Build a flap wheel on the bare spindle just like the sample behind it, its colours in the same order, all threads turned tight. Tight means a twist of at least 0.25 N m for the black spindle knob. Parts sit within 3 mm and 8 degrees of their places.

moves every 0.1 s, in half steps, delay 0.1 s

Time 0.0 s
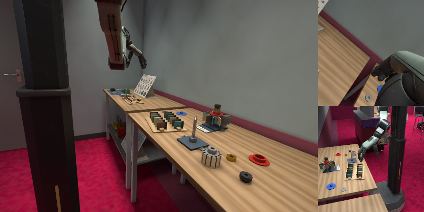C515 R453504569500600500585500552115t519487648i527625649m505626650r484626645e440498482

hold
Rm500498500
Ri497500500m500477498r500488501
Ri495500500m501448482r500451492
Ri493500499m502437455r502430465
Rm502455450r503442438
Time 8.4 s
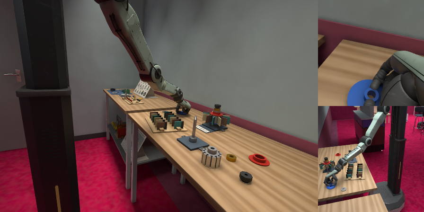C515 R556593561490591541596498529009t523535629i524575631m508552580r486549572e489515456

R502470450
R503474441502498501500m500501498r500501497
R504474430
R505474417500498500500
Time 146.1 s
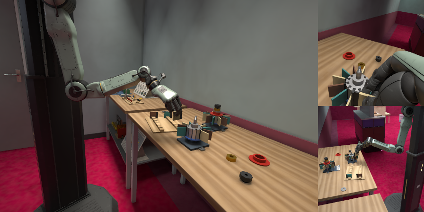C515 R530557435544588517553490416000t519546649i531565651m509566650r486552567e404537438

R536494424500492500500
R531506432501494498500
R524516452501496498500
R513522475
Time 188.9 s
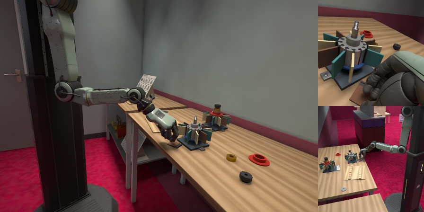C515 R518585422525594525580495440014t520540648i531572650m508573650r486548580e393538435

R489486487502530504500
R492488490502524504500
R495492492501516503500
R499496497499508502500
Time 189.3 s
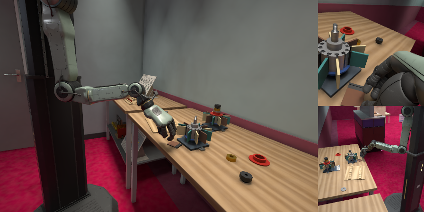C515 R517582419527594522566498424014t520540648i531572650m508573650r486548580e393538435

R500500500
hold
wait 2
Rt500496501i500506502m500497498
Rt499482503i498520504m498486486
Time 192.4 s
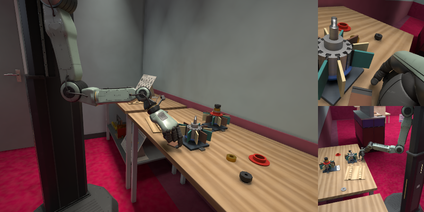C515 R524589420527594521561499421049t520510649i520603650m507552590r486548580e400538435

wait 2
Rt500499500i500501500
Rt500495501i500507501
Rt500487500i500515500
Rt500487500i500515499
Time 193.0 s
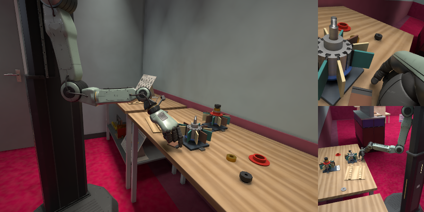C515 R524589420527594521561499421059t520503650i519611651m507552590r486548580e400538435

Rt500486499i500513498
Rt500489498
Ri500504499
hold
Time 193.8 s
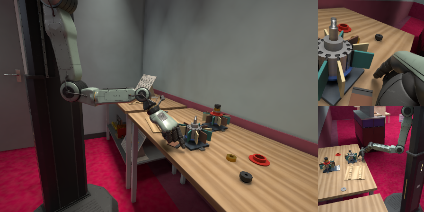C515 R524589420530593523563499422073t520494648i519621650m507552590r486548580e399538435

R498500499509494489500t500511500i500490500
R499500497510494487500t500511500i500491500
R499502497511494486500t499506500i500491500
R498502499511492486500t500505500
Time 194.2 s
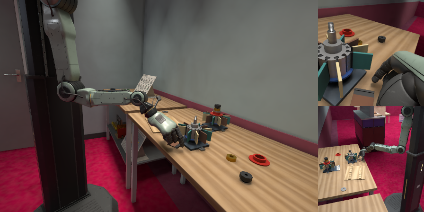C515 R524589420537587531566499425053t520508649i519608650m507552590r486548580e395538435

R497502498513492487500i500495500
R499502497513494487500t500504500i500496500
R499502497512494488500t500501500i500498500
R498502499512494488500
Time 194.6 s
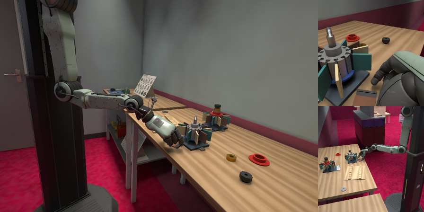C515 R524589420543580541570499429047t520511649i519602650m507552590r486548580e392538435

R498502499512494488500
R499500497509494489500
R501500498508496491500
R500502500507496492500
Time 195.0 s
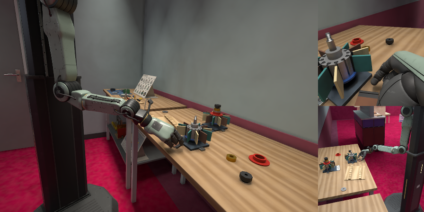C515 R524589420548573549573498432047t520511649i519602650m507552590r486548580e391538435

R500500500505498496500
hold
hold
R500502500
R502506501
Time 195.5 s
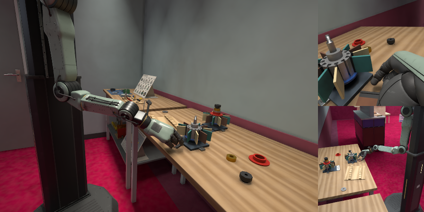C515 R524588420548571551574498432047t520511649i519602650m507552590r486548580e391538435

R505508503
R505510503
R503508502
R501508503
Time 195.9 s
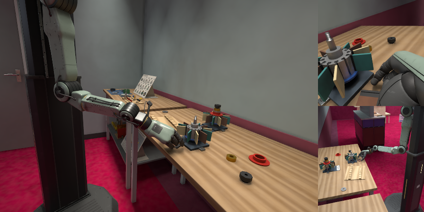C515 R525591421548571551574499432047t520511649i519602650m507552590r486548580e392538435

R500508500
R500508500
R500508500
R500508500
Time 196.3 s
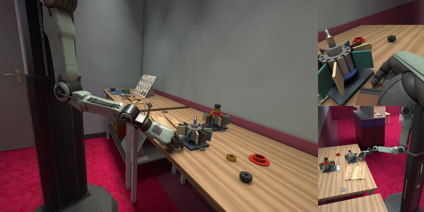C515 R525592421548571551574498432048t520510649i519602650m507552590r486548580e393538434

R500498500
Rt497500500
hold
Rt500499500
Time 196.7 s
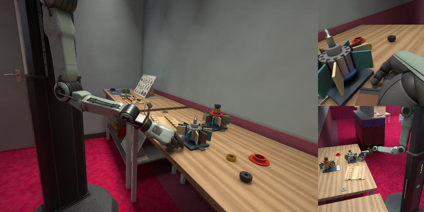C515 R525592421548571551574499432048t520510649i519602650m507552590r486548580e393538435

hold
hold
R500502500t500504500i500496500
R500502500502498501500t500505500i500495500
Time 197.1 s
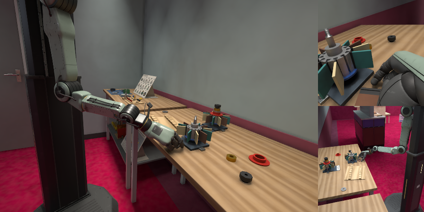C515 R525592421548571551574499432047t520510649i519601650m507552590r486548580e393538435

R501502498503498502500t499505500i500495500
R501502498502500501500t499505500i500495500
R500500500t499504500i500495500
Rt499504500i500495500
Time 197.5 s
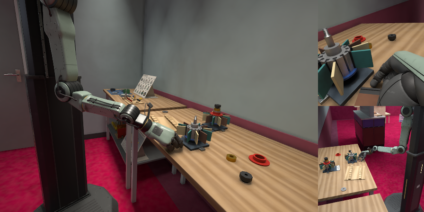C515 R525592421547571553574500433038t520516649i520594650m507552590r486548580e393538434

Rt499504500i500495500
Rt500504500i500495500
Rt500504500i500495500
Rt500501500i500498500
Rt499505499i500495499m500500498r500500498
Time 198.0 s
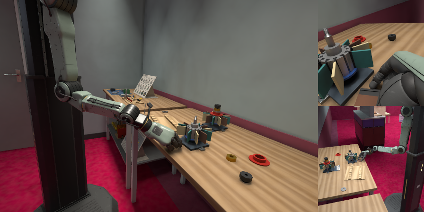C515 R525592421547571553574500433034t520518649i520590650m508552589r486548580e393538434

Rt499506499m501500496r500500496
Rt500507499i501493499
Rt500507499i501493499m500500496r500500496
Ri501494500m500500496r500500497
Rt499507499i500493499m500500496r500500497
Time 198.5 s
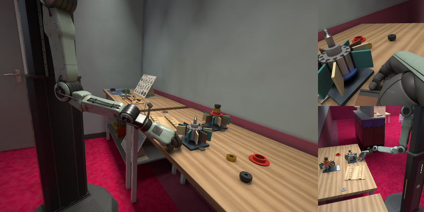C515 R525592421547571553574500433027t521523648i520586649m508552584r486549575e393538434

R500500500t499508499i500493499m500500496r500501497
R500498500t499509499i500492499m500500496r500501497
R500498500m500500496r500501497
R500498500i501494499m500501497r500501497
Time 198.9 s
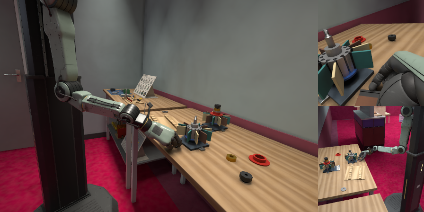C515 R525591421548571552574500433023t520525648i520583649m508552579r486549571e393538434

R500496500
hold
Rm500501499r500502499
hold
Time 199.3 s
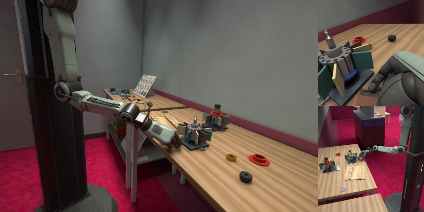C515 R525591421547571552574500433024t520525648i520583649m508554576r486552568e393538434

hold
R493494515495504504500
R484488530490506508500
R478488540488508512500
R480488542487510513500
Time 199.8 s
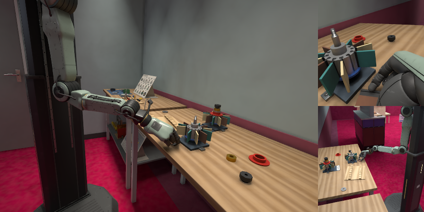C515 R522589426545576546571500430024t520525648i520583649m508554576r486552568e389538436

R480488544486510515500
R482488545485510517500
R484488542481504519500
R486486538480494521500
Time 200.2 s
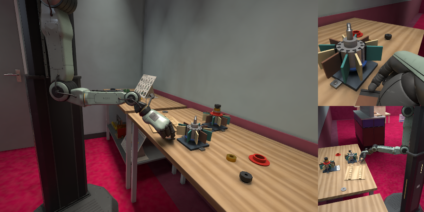C515 R517587435538587533566499425024t520525648i520583649m508554576r486552568e387538436

R491486534480484521500
R495488527479480520500
R497488524479478520500
R499488525477476519500
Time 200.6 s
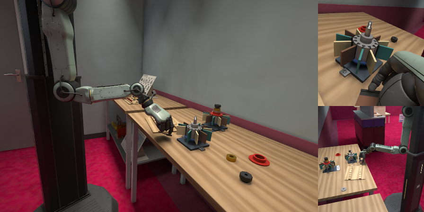C515 R515584441521595521575498434024t520525648i520583649m508554576r486552568e392538436

R497488524476476516500
R497488524476478516500
R498490522476480516500
R500492519477480514500
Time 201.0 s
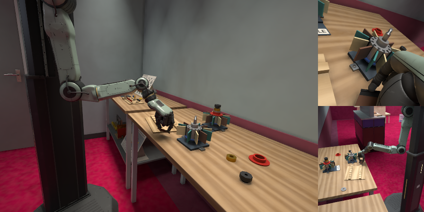C515 R514582445507600505586497449024t520525648i520583649m508554576r486552568e398538438

R503498514477478512500
R508502507475478511500
R507504504475478511500
R507506504473478510500
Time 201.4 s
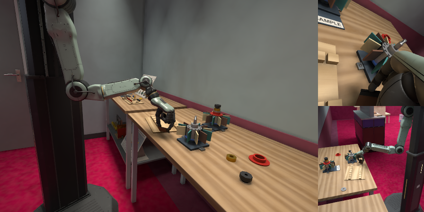C515 R515582447498599486593496465024t520525648i520583649m508554576r486552568e403537440

R508506502473480507500
R507506504473480507500
R507506504474478505500
R507506504475478503500
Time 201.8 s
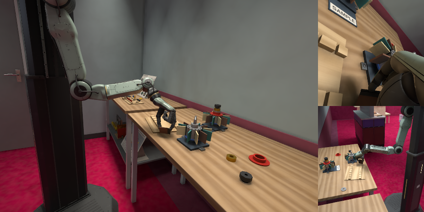C515 R516584447498593465598496481024t520525648i520583649m508554576r486552568e406537441

R505506503473480502500
R505506503472480500500
R504508505472478500500
R502508504472478500500
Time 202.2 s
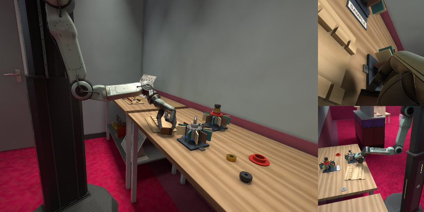C515 R518585446504584445600494499024t520525648i520583649m508554576r486552568e405537442

R503508502473480498500
R503508502474480496500
R503508502479482497500
R502506501485488498500
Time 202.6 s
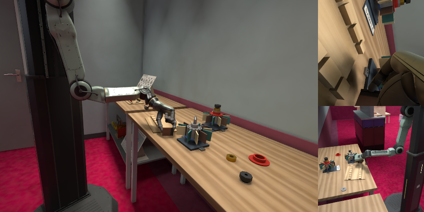C515 R519586446515571431599494515024t520525648i520583649m508554576r486552568e403537442

R500502500492494498500
hold
hold
R500500500
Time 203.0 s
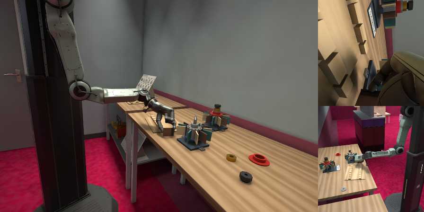C515 R519586446517569429598493518024t520525648i520583649m508554576r486552568e403537442

hold
R500502500
R500506500499500502500
R500508500499502502500
R500508500
R500506500
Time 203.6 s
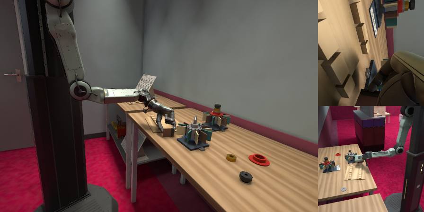C515 R519587446516568429598494517024t520525648i520583649m508554576r486552568e403537443

R500506500
R500506500
hold
hold
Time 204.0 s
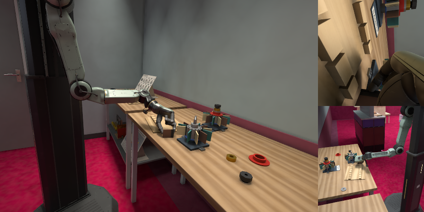C515 R519589446516568429598494517024t519525648i520583649m508554576r486552568e404537443

Rt501506499r500499500
Rt501500500i500502500m500499504r500498503
Rt500491501i499512501m500499507r500497508
Rt500486501i499518501m500497510r500500508
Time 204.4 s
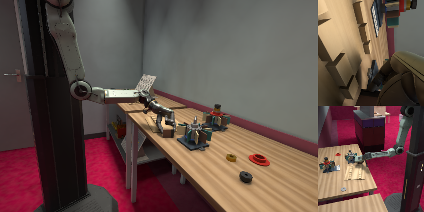C515 R519589446516568429598494517027t520524648i520587650m508553580r486550571e404537443

Rt500487500m500499509r500499507
Rm500500507r500499505
hold
hold
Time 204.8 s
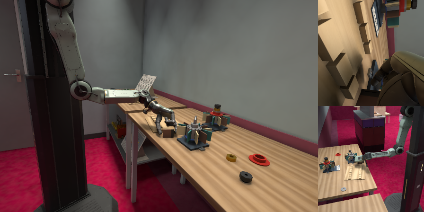C515 R519589446516568429598494517047t520511648i519601650m508552590r487549579e404537443

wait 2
R499496502
R498486511502502501500
R495474516506506501500
R495462509515514502500
